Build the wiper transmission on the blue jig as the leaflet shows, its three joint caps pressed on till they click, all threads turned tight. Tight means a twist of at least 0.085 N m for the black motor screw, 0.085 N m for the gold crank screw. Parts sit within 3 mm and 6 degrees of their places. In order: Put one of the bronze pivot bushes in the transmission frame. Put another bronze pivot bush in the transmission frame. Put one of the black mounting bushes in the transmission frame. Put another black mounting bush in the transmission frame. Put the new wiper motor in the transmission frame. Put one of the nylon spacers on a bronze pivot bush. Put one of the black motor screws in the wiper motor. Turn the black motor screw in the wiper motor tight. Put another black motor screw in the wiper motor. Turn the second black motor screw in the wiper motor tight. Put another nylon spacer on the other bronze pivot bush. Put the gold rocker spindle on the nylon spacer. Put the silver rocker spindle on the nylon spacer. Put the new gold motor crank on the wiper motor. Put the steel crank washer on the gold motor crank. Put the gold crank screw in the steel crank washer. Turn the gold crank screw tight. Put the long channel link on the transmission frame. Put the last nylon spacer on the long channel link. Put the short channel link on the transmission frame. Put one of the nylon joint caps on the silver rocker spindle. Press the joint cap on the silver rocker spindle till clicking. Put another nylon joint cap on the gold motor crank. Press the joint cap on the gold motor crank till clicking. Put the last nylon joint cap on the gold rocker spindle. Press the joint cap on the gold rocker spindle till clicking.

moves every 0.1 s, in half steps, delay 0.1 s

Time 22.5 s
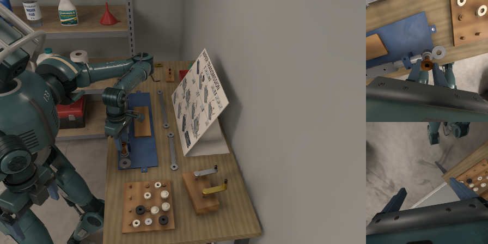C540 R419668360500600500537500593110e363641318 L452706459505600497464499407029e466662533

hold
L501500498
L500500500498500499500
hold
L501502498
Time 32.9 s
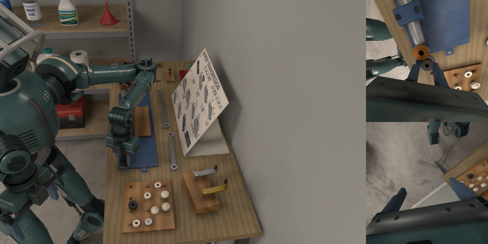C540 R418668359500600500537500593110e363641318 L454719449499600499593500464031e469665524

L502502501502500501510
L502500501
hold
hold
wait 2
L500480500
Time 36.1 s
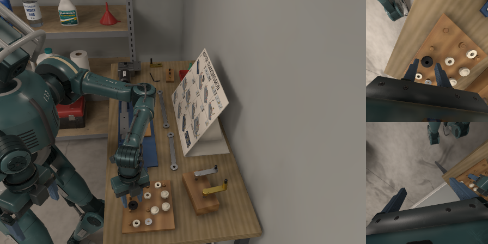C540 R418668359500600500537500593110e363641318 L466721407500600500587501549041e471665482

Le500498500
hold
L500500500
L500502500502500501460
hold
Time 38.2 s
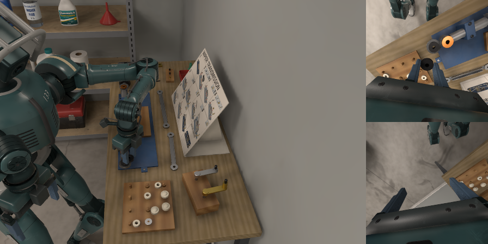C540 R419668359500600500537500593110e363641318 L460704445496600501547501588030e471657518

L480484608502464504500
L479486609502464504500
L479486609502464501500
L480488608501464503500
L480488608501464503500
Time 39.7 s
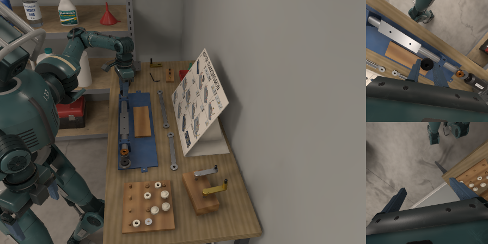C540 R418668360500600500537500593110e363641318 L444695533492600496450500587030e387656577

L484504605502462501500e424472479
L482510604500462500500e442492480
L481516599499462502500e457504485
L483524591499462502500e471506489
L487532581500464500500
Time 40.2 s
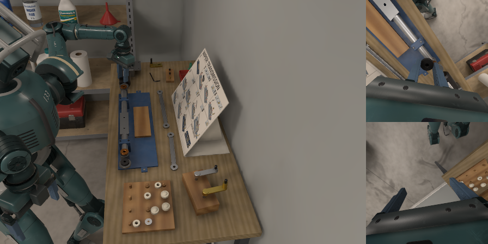C540 R418668359500600500537500593110e363642318 L438697562493599493423499564030e367649571

L489544566500464500500
L491552549499468502500
L496552528499476502500
L500542512500486500500
L502524501
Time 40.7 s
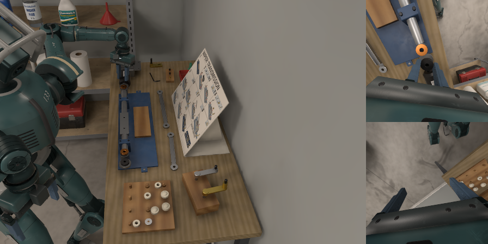C540 R419668360500600500537500593110e363642318 L435709578494599489408499538030e364651570

hold
hold
L500500500
hold
L500506500
L500510500
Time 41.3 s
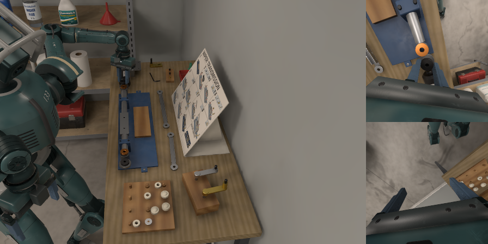C540 R419668359500600500537500593110e363642318 L435712578495599490407499536030e364651570

L500512500
L502510501
L502508504
L503504507
L502504508
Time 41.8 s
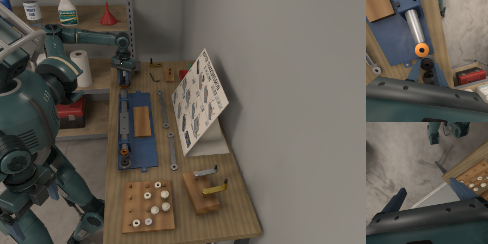C540 R418668359500600500537500593110e363642318 L435715578495599490407499536030e364652570

L502504508
L502502504507498497500
L501504503513498494500
L498506499516500493500e484502492
L498506496515500495500
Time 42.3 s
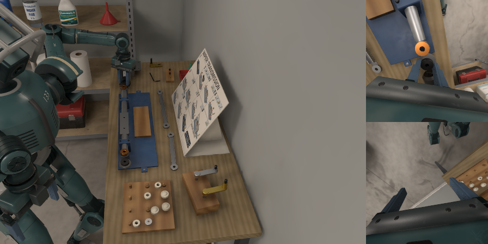C540 R418668359500600500537500593110e363642318 L435715579497600493407499536030e364651570

L499502497509500496500
hold
hold
L499508497
L499516497
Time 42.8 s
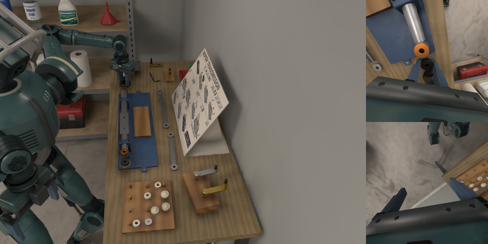C540 R419668360500600500537500593110e363642318 L435716579499600501407499536030e361651569

L499512497
hold
hold
L500504500
L500502500499500502510
hold
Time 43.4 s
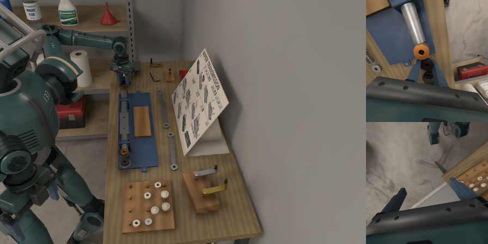C540 R418668359500600500537500593110e363642318 L435718579499600501407499536030e362652569

hold
hold
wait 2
L500478500
L500458504500496500529
L499456521500488500500
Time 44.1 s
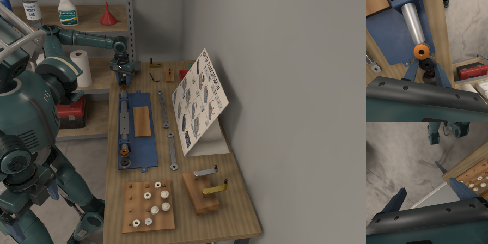C540 R419668360500600500537500593110e363642318 L435716579499600501407499536040e362651569

L500466542500478500500e502498501
L497478569500470500500e505500503
L496486587500466500500e513498506
L489488594502464501500e515500507
L485490592503464499500
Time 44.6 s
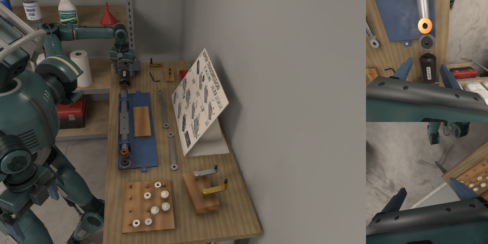C540 R418668360500600500537500593110e363642318 L434708592499600500401499515069e363650570

L486498583501468498500
L488508568500474500500
L492518542502482501500
L496524518503488499500
L499516506
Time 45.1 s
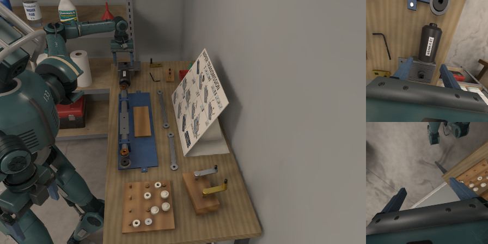C540 R419668360500600500537500593110e363642318 L431708612499600501401499488069e368650572

hold
hold
hold
L501518498
L501536498
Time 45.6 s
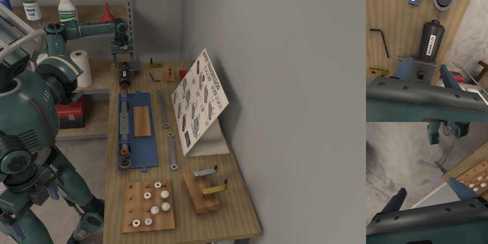C540 R419668359500600500537500593110e363642318 L430710613500600502401500486069e367651572

L503544499
L502546501
L500546500
L500544500
L500540500
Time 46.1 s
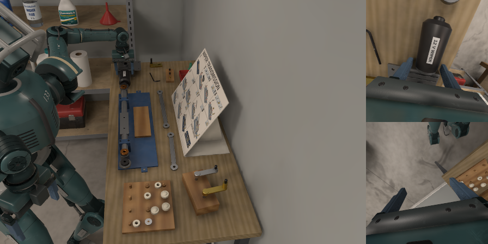C540 R419668359500600500537500593110e363642318 L431723613499600501401500486069e368654572

L500532500
L500518500
hold
hold
L500500500500500500460
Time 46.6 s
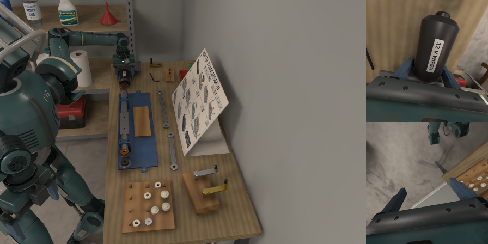C540 R419668359500600500537500593110e363642318 L431728613499600502401500486069e369657573

L500500500499500502460
L500500500499500502460
L501500498500500500460
L501500498501500498490
L501500498501500498490
L501500498500500500490
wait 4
L502498501507500500500
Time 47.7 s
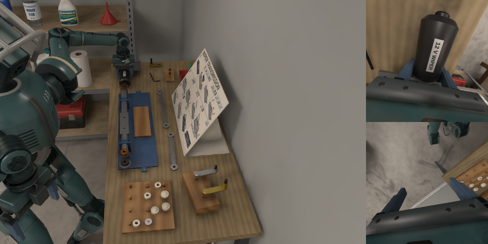C540 R418668360500600500537500593110e363642318 L430728613499600501401499486058e369657573

L501496503515500502500
L501494503520500503500
L500490504520502503500
L500478504518504502500
L501466503517504503500e487488494
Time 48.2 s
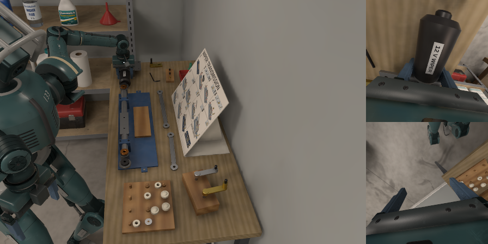C540 R419668360500600500537500593110e363642318 L430728614498599513401499486058e368654572

L503458502521504501500e492482495
L508450503525506501500e490478494
L510450504529508502500e494474494
L512450503532512501500e494474494
L519450500532518501500e494478494
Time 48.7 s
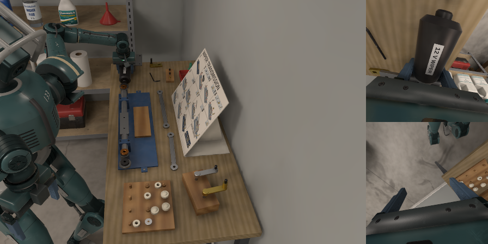C540 R419668360500600500537500593110e363642318 L432719615496595532400499491058e366649571

L526446495527524498500e493480493
L535446486517530499500
L539446479507536500500
L540450473503538499500
L538454469501536498500
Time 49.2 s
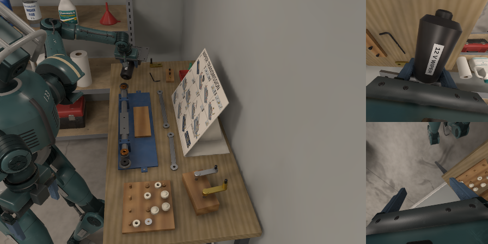C540 R419668360500600500537500593110e363642318 L440708613507587549401498517058e364644569

L537456467502536497500
L537460464502538497500
L534462460501538498500
L531464458503536499500
L529466457504536498500
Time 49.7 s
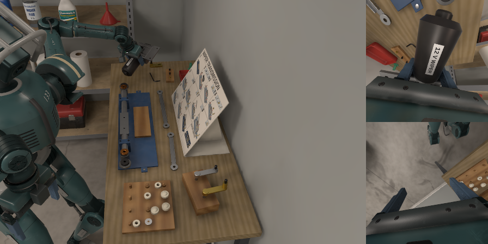C540 R419668360500600500537500593110e363642318 L451699604523588542414499551058e364643569

L529468454501536498500
L525470452499538497500
L523472451501538498500
L522472450502536497500e499514502
L521472447500536496500
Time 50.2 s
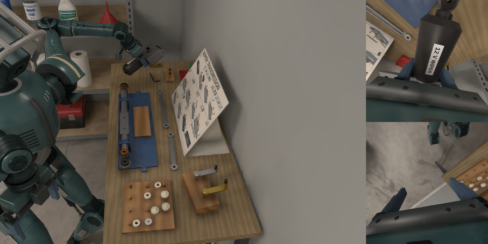C540 R419668360500600500537500593110e363642318 L458693591536588531437498578058e363643569

L519474446499538497500
L518476445501538498500
L516476444501536498500
L513478442499536497500
L510478443499536497500
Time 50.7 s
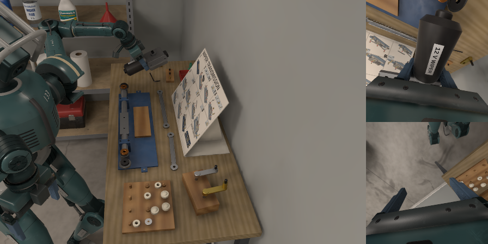C540 R419668360500600500537500593110e363642318 L464688577544588517468498595058e364646570

L510480443499538497500
L510482443499538497500
L507484443499536497500
L504486444499536497500
L503486443499538497500
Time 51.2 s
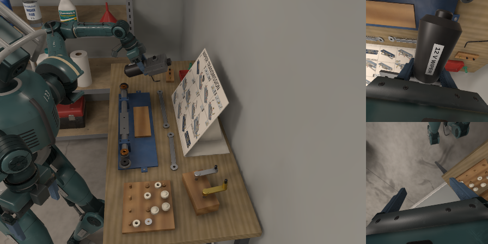C540 R419668360500600500537500593110e363642318 L467686562547588500503498600058e367648571

L503488443499538497500
L500492443498536499500e518520509
L497494444498536499500
L496496446498536499500
L498500447499538497500
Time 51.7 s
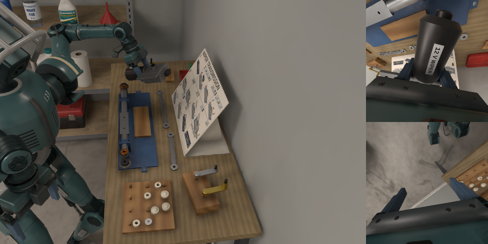C540 R419668360500600500537500593110e363642318 L468685546544588483539499592058e372652573

L495504447498538499500
L493508451498536499500
L492510453498536499500
L491516454497538498500
L491522457497538498500
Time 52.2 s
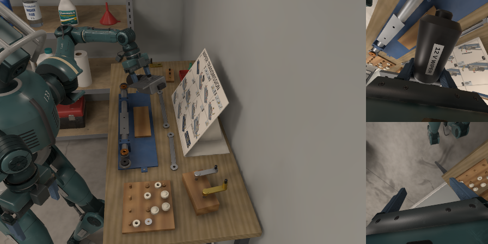C540 R419668360500600500537500593110e363642318 L467689533534589469569499573058e379654575

L491530461498536499500
L492536464498536499500
L490546468498536499500
L488554474499536502500
L489554484508530505500e538502503
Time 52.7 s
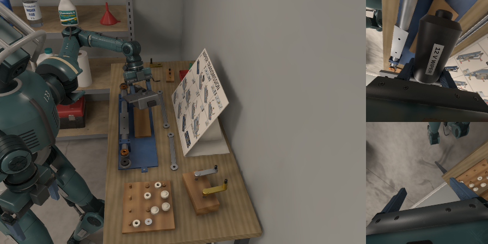C540 R419668360500600500537500593110e363642318 L466699523523588459588499547058e385655577

L493548493519524507500e548500502
L496538500526518507500e548496502
L495530504529512506500e548496499
L495526504526510507500
L495524504525510506500
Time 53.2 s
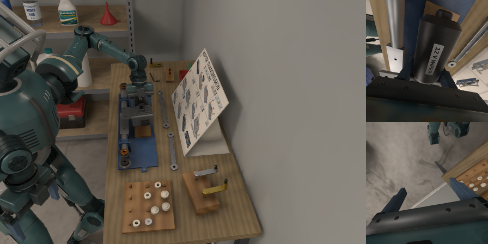C540 R419668360500600500537500593110e363642318 L464715520507596474597499523058e398654577

L498524503518510504500
L499522502512508503500
L498516503512504503500
L498508503517502503500
L498502503515500502500
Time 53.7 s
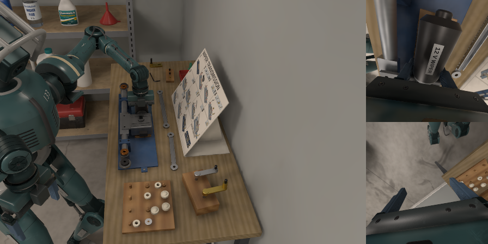C540 R419668360500600500537500593110e363642318 L463724521501600492599500516058e409654576

L499504502513500501500
L499500502509500501500
hold
hold
L500494500
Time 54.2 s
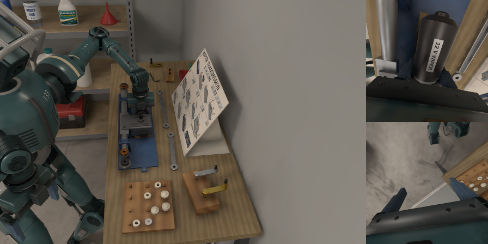C540 R419668360500600500537500593110e363642318 L463725522500600500599500516058e413655575

L498488499
hold
L497488498
L497492498
L498496499
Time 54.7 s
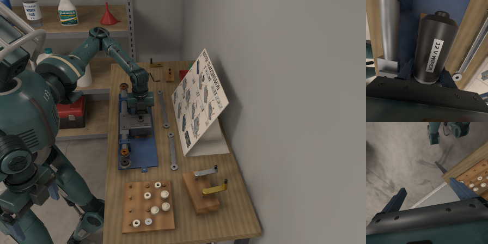C540 R419668360500600500537500593110e363642318 L463724522500600501599500516058e413655575

L500500500
L500502500
L500500500
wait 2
L500508500502500501511
hold
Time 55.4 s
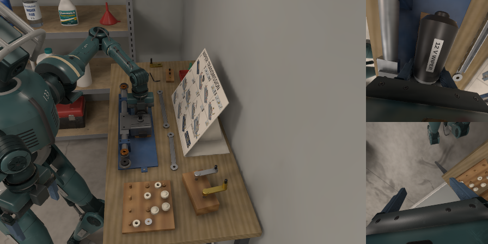C540 R419668360500600500537500593110e363642318 L463725521500600501599500516058e413655575

hold
L502502501500500500500
L500490500
L499474502
L499460502
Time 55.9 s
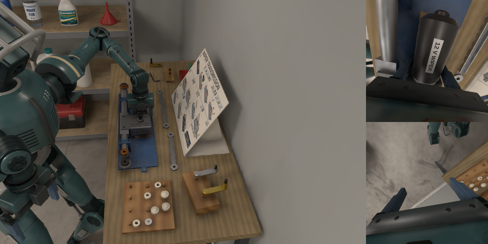C540 R418668359500600500537500593110e363642318 L463725521500600501599500516069e413655575

L499452502
L499448502
L499448502e494508501
L499454502
L499464502
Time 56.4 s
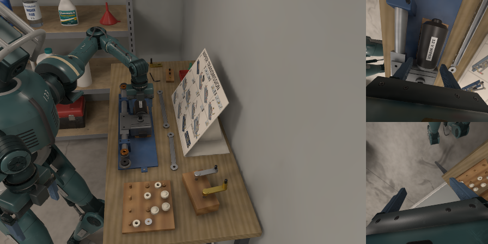C540 R418668359500600500537500593110e363642318 L463712522500600501599500516069e411655576

L501476503
L502490501
hold
hold
hold
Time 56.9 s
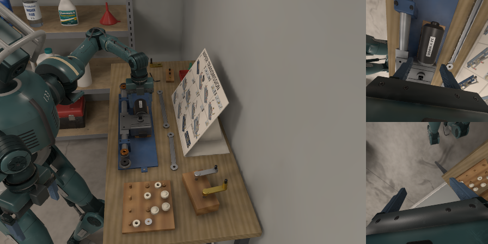C540 R419668360500600500537500593110e363642318 L463707522500600501599500516069e411656576

L506500475500510500466
L511500448500518500500
L517498423500526500500
L519498408500534500500
L523498399500536500500
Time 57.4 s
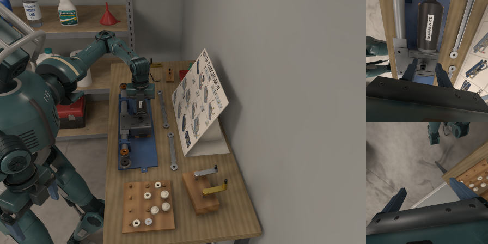C540 R418668360500600500537500593110e363642318 L466706509500600501600500500040e422657573

L525498395500536500500
L525498395500538500500e603512425
L523500394500538500500e594506422
L525500395498538499500
L527500396498536499500
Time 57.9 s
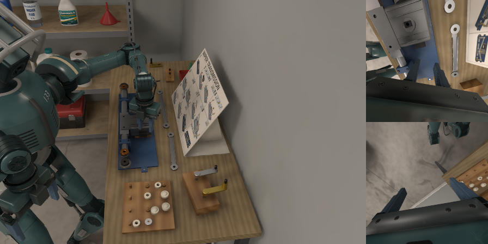C540 R418668360500600500537500593110e363642318 L472707481499600501594501466035e451661554

L528502395498536499500
L528506395500538500500
L529508396500538500500
L531512397498536499500
L529518400498536499500
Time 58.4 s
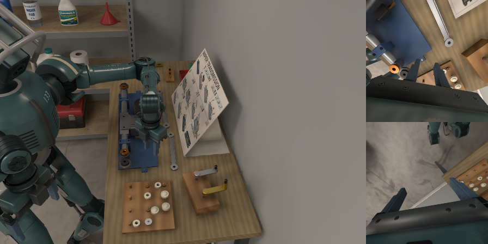C540 R419668359500600500537500593110e363642318 L480708452499600501576501435035e468663528

L528524406498538499500
L525536422498536499500e510510426
L520546442498532499500e505510442
L512548465498522499500
L506542487498512499500
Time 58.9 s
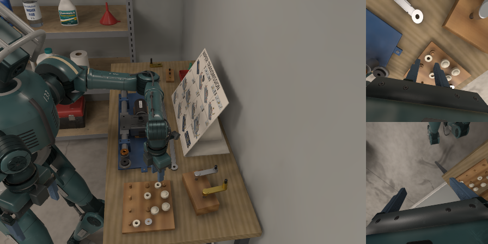C540 R419668359500600500537500593110e363642318 L486717431500600501552501414035e473666505

L503524499498506499500
L502508501
L500502500
hold
L499502502
L498514503
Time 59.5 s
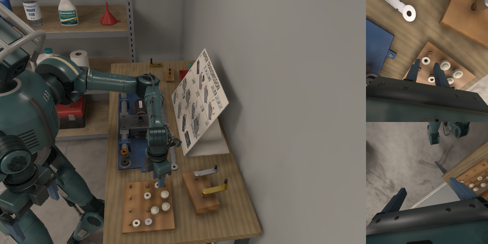C540 R419668359500600500537500593110e363642318 L487721430500600500548500412035e472668504

L498528503
L499530502
L500522500
L500512500
hold
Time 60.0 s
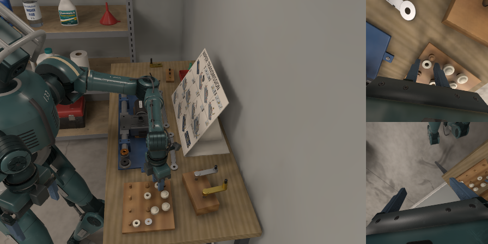C540 R419668359500600500537500593110e363642318 L486727431500600500548500413035e472671504

hold
L500500500502500501465
hold
hold
hold
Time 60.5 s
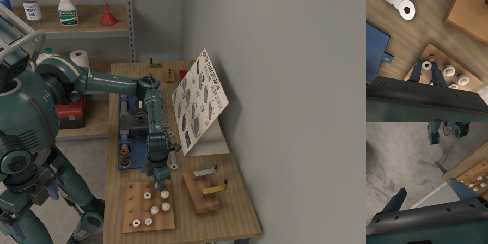C540 R419668359500600500537500593110e363642318 L486728431500600501548501412023e472671504

hold
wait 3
L499480502
L497458505
L492446521500496500500
L484444544500492500500
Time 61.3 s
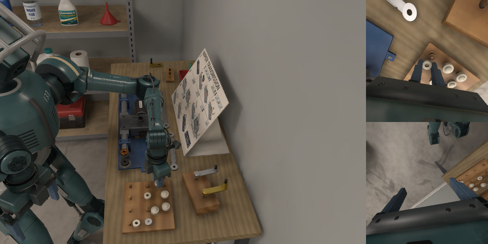C540 R419668359500600500537500593110e363642318 L486723431500600501548501413022e472670505

L476452570499492502500
L468462589499492502500
L464472600502492501500e475482600
L464478603502492501500
L463482602502494501500
